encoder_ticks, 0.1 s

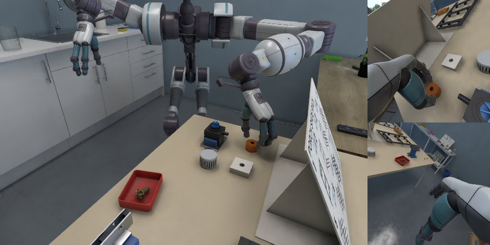R joints 37 116 4 133 82 -51 56, 594 -359 982, 0 0 -100, 100 0 0, 119, tips 21 -14 152, 30 130 154, 6 130 155. L joints 127 55 -99 110 51 -85 96, 787 299 800, -1 1 -100, -80 -59 0, 47, tips 21 -25 153, 34 -93 154, 9 -92 154. Torso joints 277. Base. Camera 1468 123 1240, -86 -9 -50, -11 99 0
2473,3364,2098,3566,2980,1464,2680,119,21,-14,152,30,130,154,6,130,155,3497,2676,922,3301,2624,1080,3137,47,21,-25,153,34,-93,154,9,-92,154,277,0,0,2048

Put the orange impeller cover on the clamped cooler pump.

2471,3363,2098,3566,2978,1465,2682,119,21,-14,152,30,130,154,6,130,155,3487,2673,906,3298,2608,1097,3151,44,21,-28,153,34,-90,154,9,-89,154,278,0,0,2048
